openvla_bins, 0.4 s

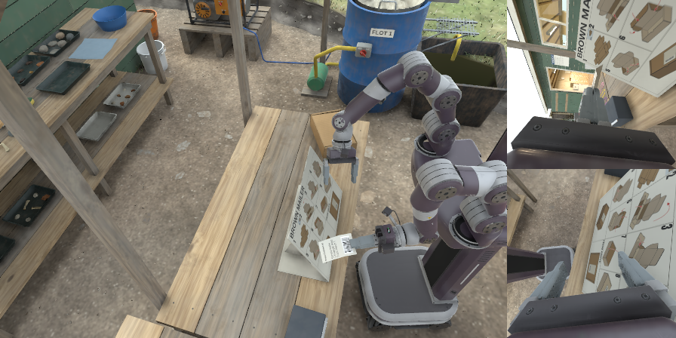R 321 41 1327, 3 94 33, -100 5 -6, 94. L 324 242 1151, -97 21 12, 23 62 75, 0. Base. Camera 1288, -8 -64 -76

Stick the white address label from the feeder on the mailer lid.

128 129 128 128 128 128 255 128 129 128 128 128 128 1 108 54 131
